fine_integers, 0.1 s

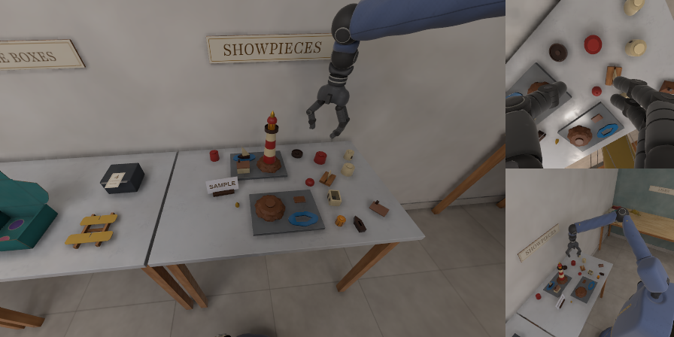R 840 -253 219, -1 0 -100, -57 -82 1, 70, tips 0 -47 177, 15 45 178, -15 45 178. Base. Camera 140 -1 650, 72 4 -69, 5 -100 0
83999,-25312,21853,29934,-9425,-178,6998,0,-4735,17674,1517,4514,17780,-1517,4513,17780,0,0,0

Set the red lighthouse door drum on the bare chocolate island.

86163,-27341,17440,30914,-5561,-58,7006,0,-4744,17671,1517,4525,17795,-1517,4526,17795,3,-4,0
